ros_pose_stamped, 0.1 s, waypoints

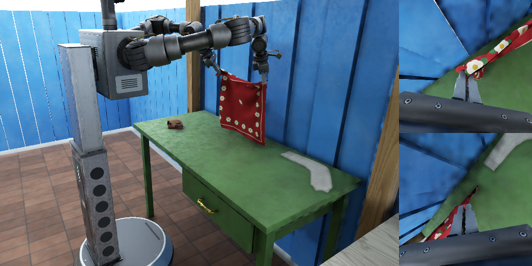R 698 -332 1165, 37 10 -92, -57 -76 -31, 3. L 701 31 1164, 58 -15 -80, -68 -63 -37, 3. Base. Camera -411 -1321 1448, 54 76 -36, 81 -58 0
right_pose: {position: {x: 0.6981, y: -0.3317, z: 1.1647}, orientation: {x: -0.925, y: 0.327, z: -0.159, w: 0.112}}
right_gripper: {position: 0.0031}
left_pose: {position: {x: 0.7013, y: 0.0307, z: 1.1638}, orientation: {x: -0.849, y: 0.425, z: -0.307, w: 0.066}}
left_gripper: {position: 0.0027}
base: {forward: 0.0000, left: 0.0000, turn_left: 0.000}

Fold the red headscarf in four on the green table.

right_pose: {position: {x: 0.6562, y: -0.3320, z: 1.1261}, orientation: {x: -0.922, y: 0.337, z: -0.153, w: 0.116}}
right_gripper: {position: 0.0000}
left_pose: {position: {x: 0.6598, y: 0.0322, z: 1.1248}, orientation: {x: -0.842, y: 0.426, z: -0.322, w: 0.071}}
left_gripper: {position: 0.0051}
base: {forward: -0.0007, left: 0.0000, turn_left: 0.000}
